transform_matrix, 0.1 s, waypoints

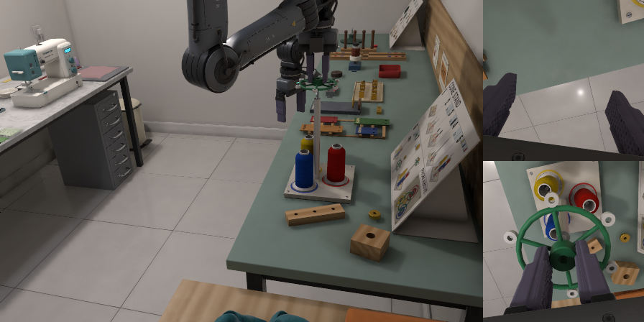R 200 40 324, 0 0 -100, 100 0 0, 27. L 90 240 138, 0 0 -100, -44 -90 0, 94. Base. Camera 347 -1099 688, -28 84 -47, 96 28 -7
right matrix: 0.003 1.000 0.002 0.200 1.000 -0.003 -0.002 0.040 -0.002 0.002 -1.000 0.324; gripper: 0.027
left matrix: 0.897 -0.441 0.000 0.090 -0.441 -0.897 -0.005 0.240 0.002 0.004 -1.000 0.138; gripper: 0.094
base: 0.000 0.000 0.000

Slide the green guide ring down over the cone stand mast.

right matrix: 0.003 1.000 0.002 0.199 1.000 -0.003 -0.002 0.039 -0.002 0.002 -1.000 0.302; gripper: 0.020
left matrix: 0.897 -0.441 0.007 0.091 -0.441 -0.897 -0.002 0.239 0.007 -0.002 -1.000 0.138
base: 0.001 0.000 0.000
